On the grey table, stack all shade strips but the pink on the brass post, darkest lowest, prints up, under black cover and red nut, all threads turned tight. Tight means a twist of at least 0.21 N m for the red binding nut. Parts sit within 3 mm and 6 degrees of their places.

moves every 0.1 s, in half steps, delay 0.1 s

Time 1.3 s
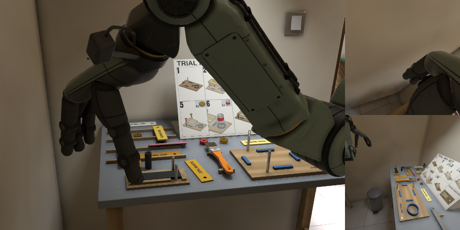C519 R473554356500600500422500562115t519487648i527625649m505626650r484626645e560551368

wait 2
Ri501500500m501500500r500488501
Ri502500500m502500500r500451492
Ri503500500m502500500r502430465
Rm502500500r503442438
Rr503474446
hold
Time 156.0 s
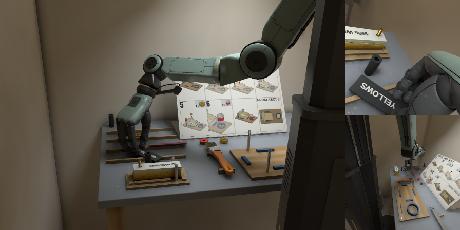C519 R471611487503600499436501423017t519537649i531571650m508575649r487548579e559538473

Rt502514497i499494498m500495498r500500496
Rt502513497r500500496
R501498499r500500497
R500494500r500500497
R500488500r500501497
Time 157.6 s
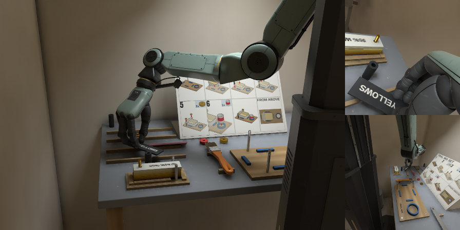C519 R471605486503600499436501423016t518538649i531570650m509575650r487552567e560538473

R502446493500494500500
R499448484499486499500
R496460473499474499500
R495474460499462499500
R497492448499452499500
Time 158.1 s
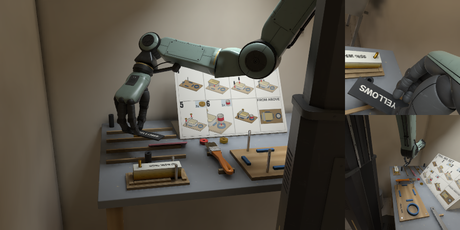C519 R471592481503600500453501412016t518538649i531570650m509575650r487552567e556537473

R495500441500446500500
R496504438499444499500
R495502441499444499500
R497502448497450500500
R498502455497458500500
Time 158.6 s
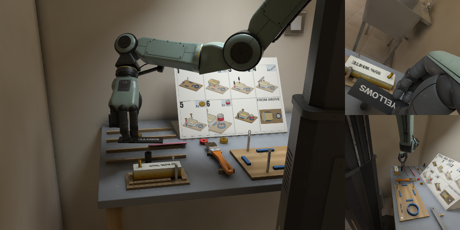C519 R470593465503600500502500400016t518538649i531570650m509575650r487552567e544531469

R499502467499470499500
R499500479500482500500
R499500490500492500500
hold
hold
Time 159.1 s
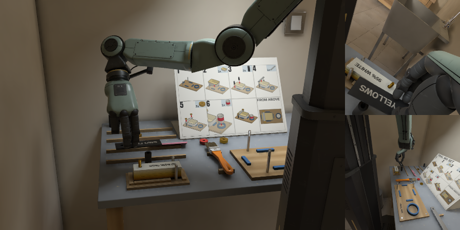C519 R469593459503600501518500402016t518538649i531570650m509575650r487552567e540528467

hold
R514502489499502499500
R530504477499504499500
R542504465499506499500
R545504463499506499500
R542506463499506499500
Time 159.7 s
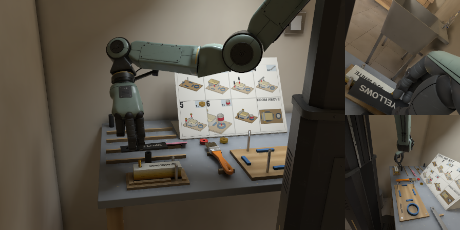C519 R476594454504600500515499401016t518538649i531570650m509575650r487552567e549535463

R537508467499506499500
R524512479499504499500
R510514490
R503514497
R501512499
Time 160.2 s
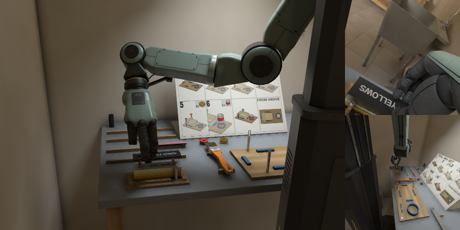C519 R483596448504600499512498401016t518538649i531570650m509575650r487552567e556538461

R500508500
R500504500
hold
hold
R500506500
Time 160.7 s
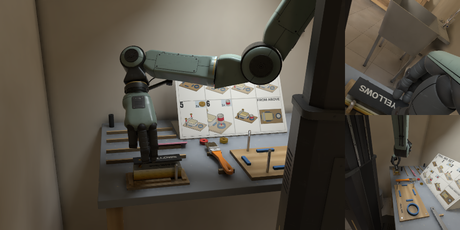C519 R483598448505600499512498401016t518538649i531570650m509575650r487552567e555538461

R501512501
R501516501
R500516500
R500512500
R501508499
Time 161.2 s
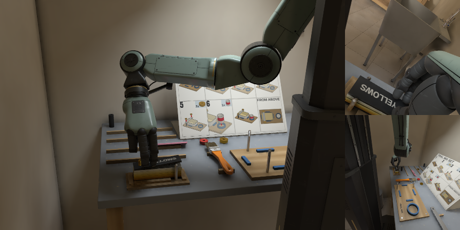C519 R483601448505600499511498401013t518540648i531571650m508571648r487552567e555538461

R501508499
hold
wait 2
R503504500
R503500500500500500500
R500500500500504500500
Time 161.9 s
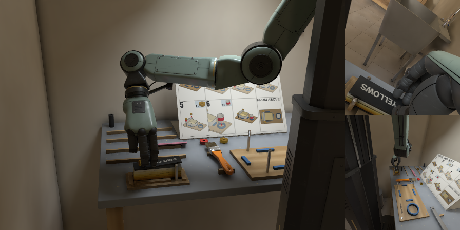C519 R483601448505600499511498401011t518541648i531572650m508570647r487552567e556538461

R501500499
R501500499499504501500
R503500500499504504500
R503500500499502504500
R503502500497500506500
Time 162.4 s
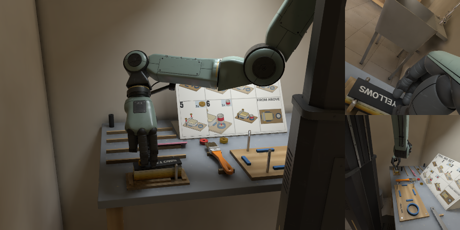C519 R483601448503600498507498400010t518542648i531572650m508570647r487552567e557539461

R503502500498498507500
hold
R501500499500500503500
hold
hold
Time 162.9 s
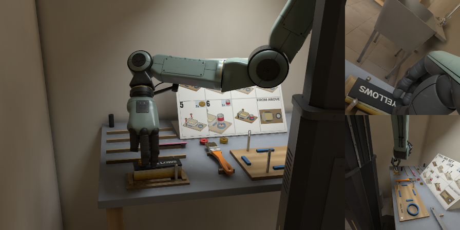C519 R483602448498600497507498400010t518541648i531572650m508570647r487552567e560541460

hold
Rt502503498i499498498m500504501r500499503
Rt502493500i500507499m500511502r500497508
Rt502486501i500510500m500515502r500499508
R500500500t501485501i500514500r500498508
Rt500491500i500509500r500499505
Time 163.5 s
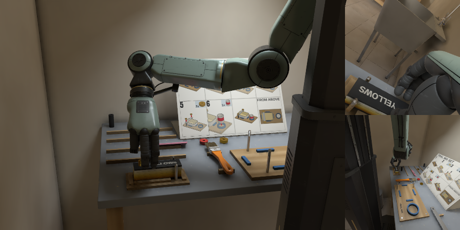C519 R483602448499600497508497400035t520529649i531582650m508584650r487550576e560541460

Rm500502500
Rt500499500
Rr500500501
hold
R500496500
R500488500
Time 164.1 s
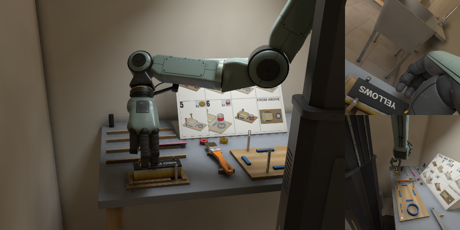C519 R483602448499600497508497400042t519526648i531586650m508586650r487549580e560541460

R501480501
R507470510500504500500
R515464522500512500500
R527466543501522499500
R541476566500532497500
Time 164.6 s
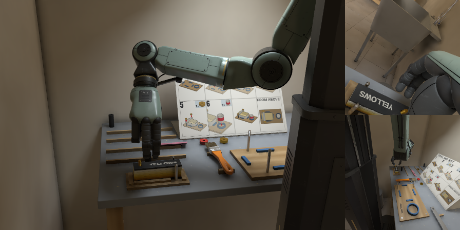C519 R486593453498600498499498400042t519526648i531586650m508586650r487549580e565542461

R554490584500540497500
R560498597501546499500
R565502602501550499500
R565504602501552499500
R563504603503550497500
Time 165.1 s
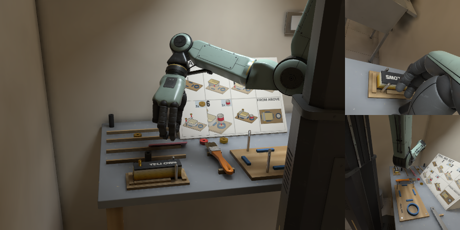C519 R503592479498600498456497410042t519526648i531586650m508586650r487549580e583547462

R563504603503550497500
R563504603503550497500
R563504600501550496500
R556504590501544496500
R548502579503538497500
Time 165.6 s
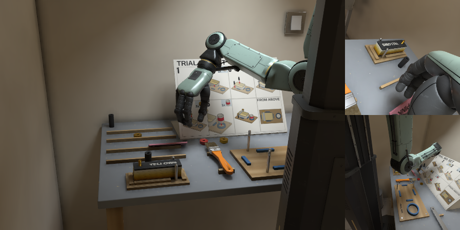C519 R518593503499600498423498436042t519526648i531586650m508586650r487549580e591548461

R534502556503528497500
R522502534503518497500
R510502519
hold
R500500500
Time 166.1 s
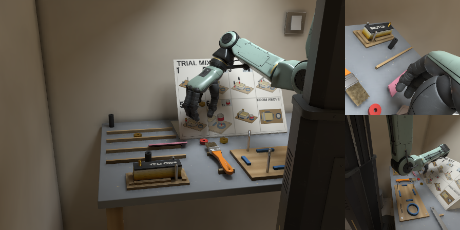C519 R525593514500600499413500451042t519526648i531586650m508586650r487549580e594548462

hold
R500504497
R504518490
R509536483
R510552482
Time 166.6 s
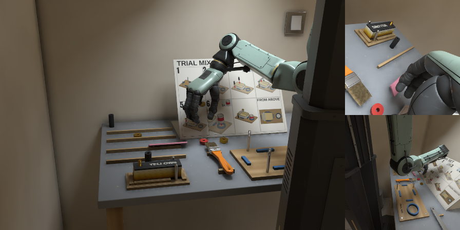C519 R526597512500600500413500451042t519526648i531586650m508586650r487549580e595549459

R507560485
R504560490
R501554496
R500542500
R500528500
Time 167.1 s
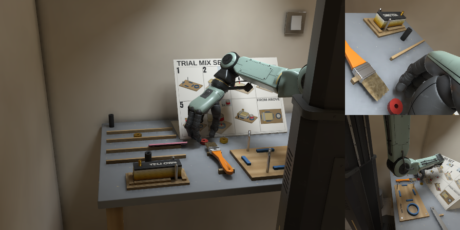C519 R527612510500600500413500451042t519526648i531586650m508586650r487549580e596549457

R500516500
hold
R500502500
hold
hold
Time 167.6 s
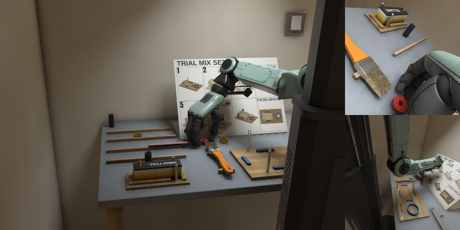C519 R527614510500600500413500451042t519526648i531586650m508586650r487549580e596549457

hold
Rt500503500i500498500m500497500
Rt500505500i500496500m500495500
hold
Rt500504500i500496500m500495500
Rt500503500i500496500m500495500
Rt500503500m500495500
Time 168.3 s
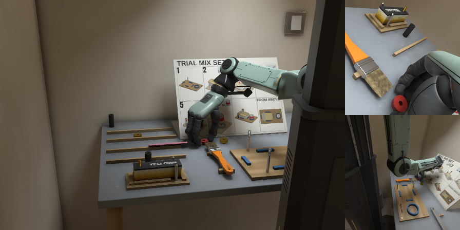C519 R527614510500600500413500451030t520531648i531581650m508580650r487549580e596549457

Rt500503500i500496500m500495500
Rt500504500i500496500m500498500
Rt500499500i500496500m500501500
Ri499496501
Rt500502499i499500500m500498499
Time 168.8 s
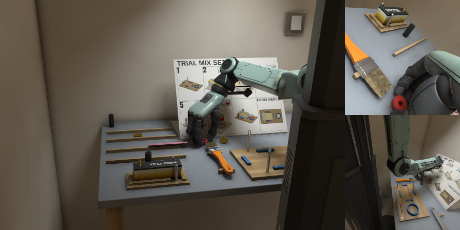C519 R527614510500600500413500451026t520532649i531576650m508577650r487549580e596549457

Rt500508499i499500500m500496499r500500498
Ri500500499r500500496
Rt500506499
R500498500t500506499i500497499m500496499r500500496
R500494500t500507498r500500497
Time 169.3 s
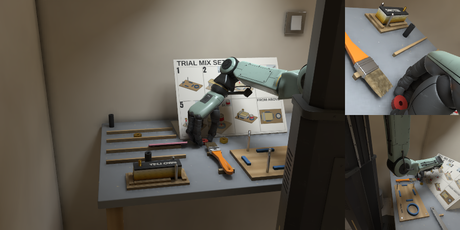C519 R527614510500600500413500451024t520534649i531577650m508577650r487549576e596549457

R501484499m500495498r500500497
R501470499r500500497
R500456500r500501497
R500442500r500501497
R492436497500498500500t500508498i499497499r500501497
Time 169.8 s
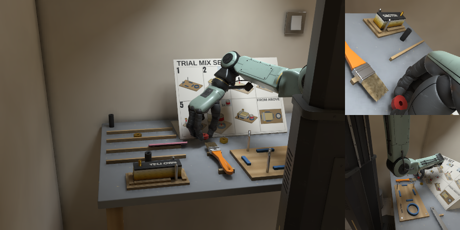C519 R527606510500600500413500451023t520534648i531576650m508576650r487549571e597549457

R476438492500492500500t501509498i499496499m499495498
R454452484499480499500t501510498m499494498r500501498
R431470475499470499500r500502499
R413486464500462500500
R399496456500454500500
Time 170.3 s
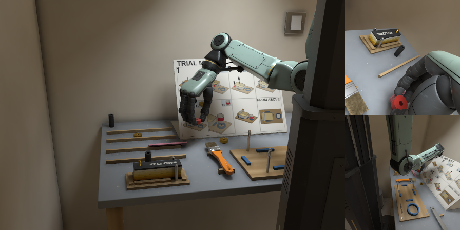C519 R515593505501600501423501437023t520534648i531576650m508576650r487551568e588547464

R396500447500450500500
R399500442500448500500
R408500436499446501500
R418500432499444501500
R431502425499444501500
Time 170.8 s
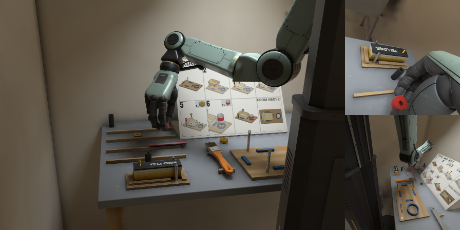C519 R488593490501600502462502408023t520535648i531576650m508576650r487552568e564540473

R442500420499446501500
R455500416499446501500
R465500412499444501500
R475498408497444500500
R482498403497446500500t499509498
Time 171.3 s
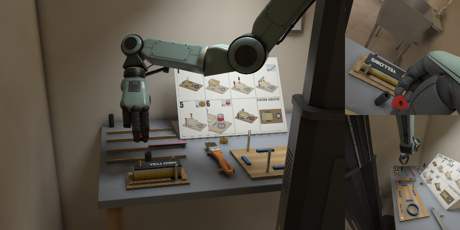C519 R475594467500600502515502401023t520535648i531576650m508576650r487552568e545531468

R489498408497450500500
R493498418497454500500
R497498436497464500500
R501500458499476501500
R500500477499488501500
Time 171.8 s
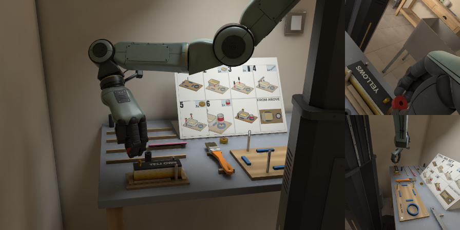C519 R472594445500600500554500416023t519534648i530576650m508576650r487552568e536526458

hold
hold
hold
hold
R508502506
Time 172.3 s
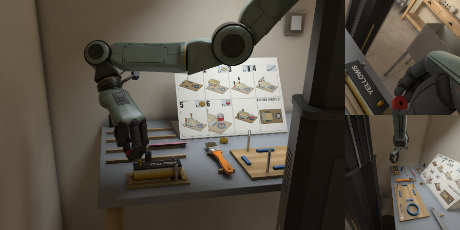C519 R472594443500600500557500418023t519534649i530576650m508576650r487552568e535526457

R517506512
R520508515500498500500
R521510516
R515514513501494499500t502509498
R507516507501490499500
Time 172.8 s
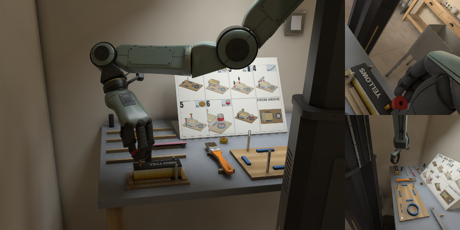C519 R477596447500600500558500419023t519534649i530576650m508576650r487552568e539529459

R501514501500490500500
R500514500500492500500
R500512500500492500500
R503508500500494500500
R501506499500496500500
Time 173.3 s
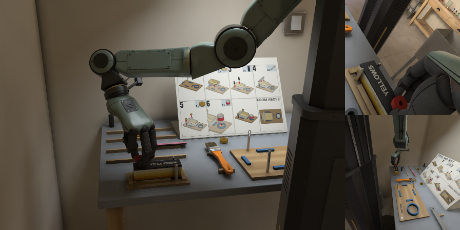C519 R477600447500600500565500424023t520534649i530576650m508576650r487552568e537527458

R500504500
R500502500500504500500
R500500500500512500500
R500500500500522500500
R501500499500536500500
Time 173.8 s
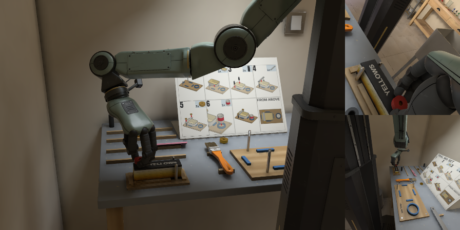C519 R477600447500600500562500422023t520534649i530576650m508576650r487552568e537527458

R503500500500552500500
R503500500501564501500
R503500500501568501500
R501500499499570501500
R501500499499570501500
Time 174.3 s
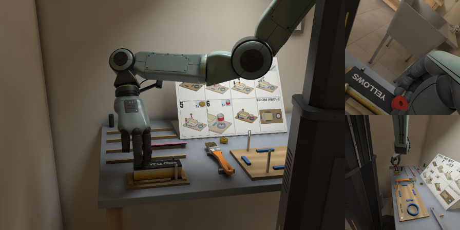C519 R477600447501600501510501401022t519534649i530575650m508576650r487552568e555538460

R501502499499568501500
R501502499500568500500
R501500499501570501500
R501500499501570501500
R501500499501570501500
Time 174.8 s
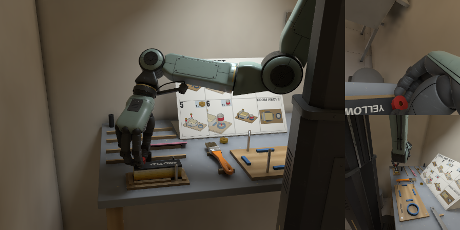C519 R477601447501600500447501415022t519534649i530575650m508576650r487552568e575546457

R501502499501568501500
R501502499500566503500
R501500499500564503500
R500500497501560501500
R500502497501556501500
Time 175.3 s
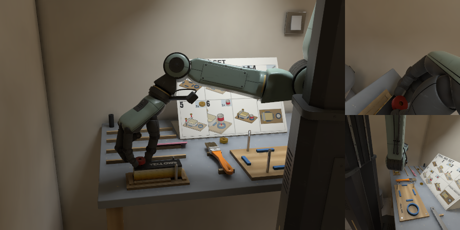C519 R477600447500600500409500458022t519534648i530575650m508576650r487552568e587548453

R499502499501554501500
R500502500503554500500
R500500500503554500500
R499500499500554500500
R500502497500554500500
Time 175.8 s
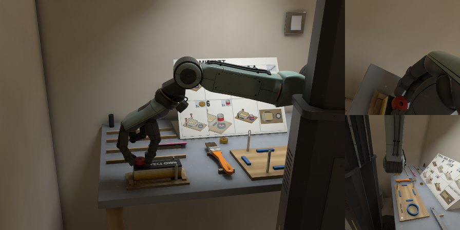C519 R477601446500600500401500514022t519534649i530575650m508576650r487552568e593549451

R499502499503556500500
R499500499503558500500
R499500499501560499500
R499502499501564499500
R499500499501568499500
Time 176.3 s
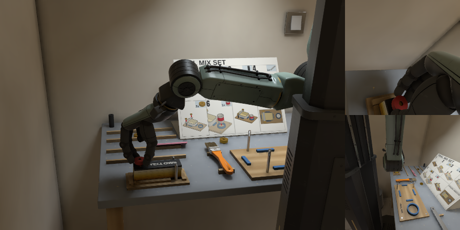C519 R477601446500600500420500560022t519534648i530575650m508576650r487552568e588548449

R499500499501568499500
R499500499501564499500
R499500499501556499500
R499500499500544497500
R500500500500532497500
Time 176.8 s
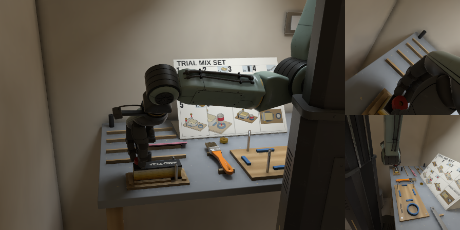C519 R477601447499600500468500595022t519534648i530575650m508576650r487552568e574545443

R500500500501518499500
hold
hold
Rt502508498i500497499m500495498
R501500499500496500500t501503499i500499499m500498499
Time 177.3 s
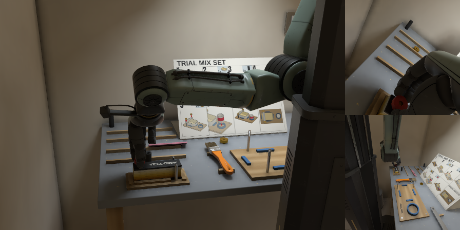C519 R477601447500600501483499599022t519534648i530575650m508576650r487552568e569544442

R501500499499488501500t500499500i499500500m500501500
R500500500499478501500i500501500
R503500500499462501500t500499500i500501500m500501500
R503500500499448501500i500501500m500501500
R501500501499436501500t500498500i500502500m500502500
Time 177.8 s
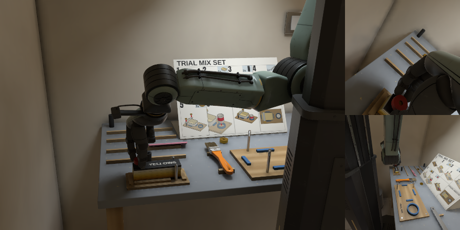C519 R477601446499600499456500590026t519533649i531578650m508578650r487552568e578546445

R501500501499428501500t500494500i500506500m500507500r500499502
R501498501499430504500t500496500i500506500r500498506
R501498501499436504500r500499506
R501500501499440501500r500499507
R501500501499444501500m501500500r500499506
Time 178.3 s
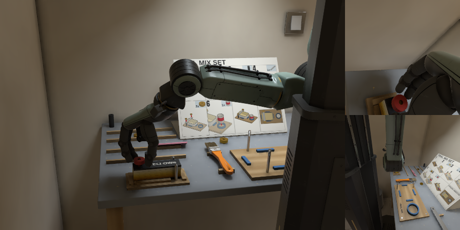C519 R477600447500600498411501545037t519528648i531584650m508584650r487550575e591549450

R501500501499446501500r500498505
R499500501499448501500
R500500503499448501500
R501500501500448500500
R500500500500446500500
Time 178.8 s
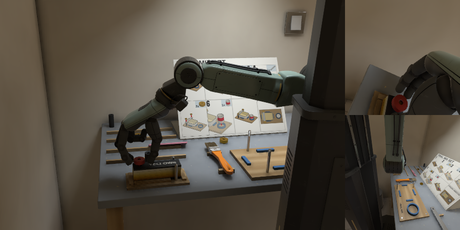C519 R477600447500600498400500501037t519528648i531584650m509584650r487548580e594549451

R499500501499444499500
R499500501499444499500
R499500501499442499500
R499500501499438499500
R499500501499434499500
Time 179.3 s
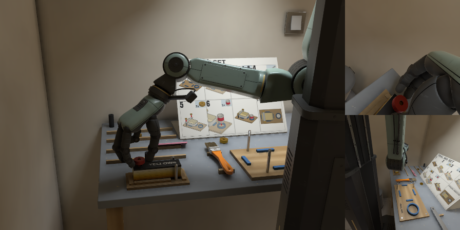C519 R477601447502600498414500449037t519528648i531584650m509584650r487548580e586548453

R500500500499428499500
R500500500499422499500
R499500501499420499500
R499498501500422497500
R500498500501422499500
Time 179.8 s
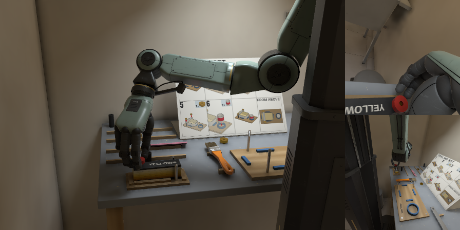C519 R477601447502600499476500403037t519528648i531584650m509584650r487548580e562541460

R499498499501420499500
R499500499500420497500
R500498500500422497500
R500498500503430497500
R501498499503442497500
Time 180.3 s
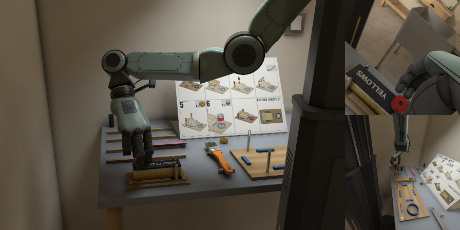C519 R477601447502600501541500409037t519528648i531584650m509584650r487548580e544532460

R501498499501456499500
R500498500501472499500
R500498500501486499500
hold
hold
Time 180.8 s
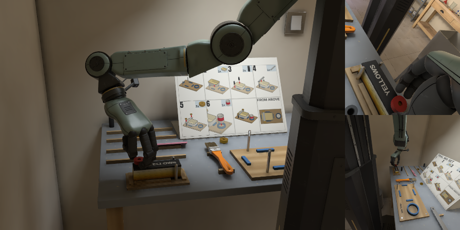C519 R477600447502600502567500425037t519528648i531584650m509584650r487548580e535525457

R500500500500502500500t501502500i500499500m500498500
R500500500500504500500t501505500i500496500m500495500
R501500501500506500500m500495500
R501502501500508500500t500504500i500496500m500495500
R501502499500514500500t500503500i500496500m500495500
R501500499500524500500t500503500i500496500m500495500
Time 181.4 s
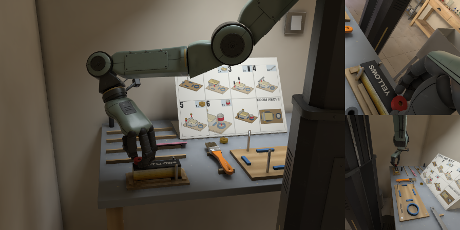C519 R477601447503600502562500422027t520533649i531580650m509578650r487548580e536526458

R501500501500536500500t500499500i500495500m500495500
R501500501500548500500i500495500m499500500
R501500501500560500500t500499500i500498500
R501502501500568500500t501506499i500500499m500497499
R501502501499572501500t501511498i500500499m500495498r500501497
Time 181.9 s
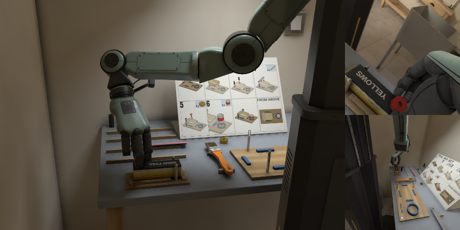C519 R477601447504600501522500403025t519531649i531575650m508576650r487548580e549535461

R500500500500574503500t501512498i499496499m500493498r500500496
R501500499501572501500
R503500500501572501500i499495499r500500497
R503502500500572503500r500500497
R503502500500572503500r500500497
